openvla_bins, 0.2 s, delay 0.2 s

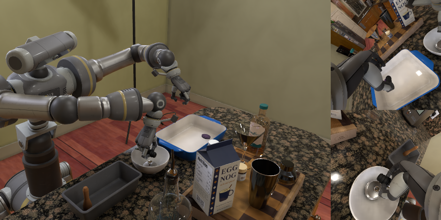R -56 167 1075, 8 77 63, -50 58 -65, 10, tips 14 24 90, 14 56 91, 5 37 56, -8 35 50, -18 34 45. L 62 -29 1229, -3 89 45, -75 -32 57, 19, tips 13 -18 90, 14 -61 92, 5 -37 62, -8 -33 55, -18 -33 50. Camera 718, 3 -90 -44

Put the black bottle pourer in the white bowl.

129 146 140 133 126 124 0 128 128 128 128 128 128 128 129 127 128 129 127 128 128 128 128 128 128 128 128 128 60 128 128 128 128 128 128 128 128 128 128 128 128 128 128 128
